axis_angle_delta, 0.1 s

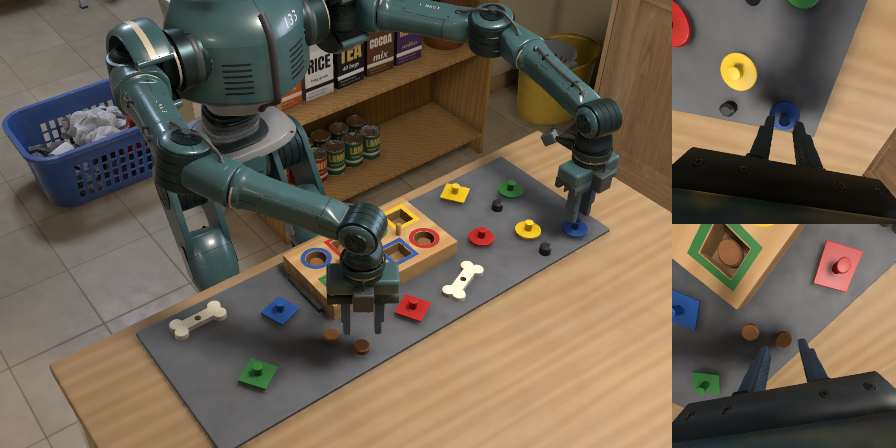R 608 -130 64, -1 1 -100, 57 82 0, 39. L 610 374 58, 0 0 -100, 0 100 0, 27. Base. Camera 1353 -683 1073, -63 43 -65, 57 82 -2

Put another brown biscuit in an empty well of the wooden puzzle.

right position: 0.1 -0.2 -1.4; rotation: -0.43 -0.89 -0.14 0.2
left position: 0.0 0.0 0.0
base: 0.0 0.0 0.0
